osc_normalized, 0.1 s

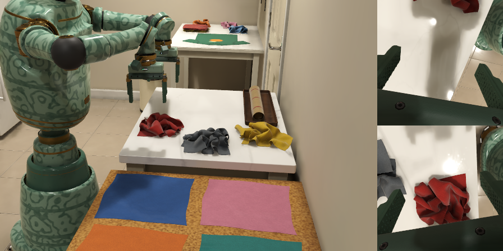R 449 -243 991, 4 -3 -100, -100 -5 -3, 101. L 460 16 987, 0 1 -100, -100 -2 0, 100. Base. Camera 712 -1582 1461, -8 92 -38, 99 10 2

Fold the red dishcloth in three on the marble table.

[-0.005, 0.024, -0.017, 0.017, 0.010, -0.033, -0.84, 0.005, -0.013, -0.006, -0.010, 0.004, -0.022, -0.81, 0.000, 0.000, 0.000]
